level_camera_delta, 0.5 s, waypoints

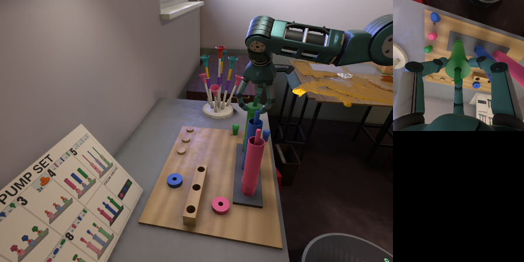R 186 331 623, 0 100 1, -45 1 -89, 44, tips 0 -32 151, 26 15 151, -25 14 151. Base. Camera 549, -1 56 83, 100 2 0

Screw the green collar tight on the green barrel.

R500474499499498499512t500492500i507504501m492504501 B500500500
